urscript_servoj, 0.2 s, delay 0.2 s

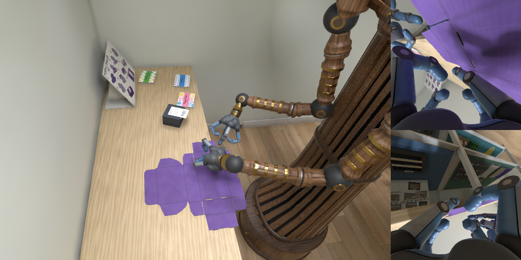R joints 41 -19 -10 102 42 -76 -105, 498 -234 -5, 50 50 -71, 23 71 67, 15, tips 0 0 179, 35 0 132, 0 35 132, -34 0 132. L joints 7 4 -27 87 43 -60 -58, 619 -112 51, 28 -70 -65, -27 60 -76, 15, tips 0 1 179, 35 0 132, 0 -34 132, -34 0 132. Torso joints 560. Base. Camera 846 663 1107, -14 -67 -73, -99 16 5
servoj([0.7165, -0.3254, -0.1761, 1.7823, 0.7336, -1.3217, -1.8250]) # right
rq_move(235) # right
set_thumb([0.000, 0.000, 0.179]) # right
set_index([0.035, 0.000, 0.132]) # right
set_middle([0.000, 0.035, 0.132]) # right
set_ring([-0.034, 0.000, 0.132]) # right
servoj([0.1186, 0.0720, -0.4750, 1.5149, 0.7433, -1.0449, -1.0086]) # left
rq_move(235) # left
set_thumb([0.000, 0.001, 0.179]) # left
set_index([0.035, 0.000, 0.132]) # left
set_middle([0.000, -0.034, 0.132]) # left
set_ring([-0.034, 0.000, 0.132]) # left
set_torso([0.560])
set_base([0.000, 0.000, 0.0000])

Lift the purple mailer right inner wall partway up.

servoj([0.7115, -0.3136, -0.1851, 1.7499, 0.7321, -1.2947, -1.8274]) # right
set_thumb([0.000, -0.001, 0.179]) # right
set_middle([0.000, 0.034, 0.133]) # right
servoj([0.1108, 0.0869, -0.4811, 1.4471, 0.7913, -1.0081, -1.0977]) # left
rq_move(234) # left
set_ring([-0.035, 0.000, 0.132]) # left
set_base([0.000, 0.000, 0.0001])
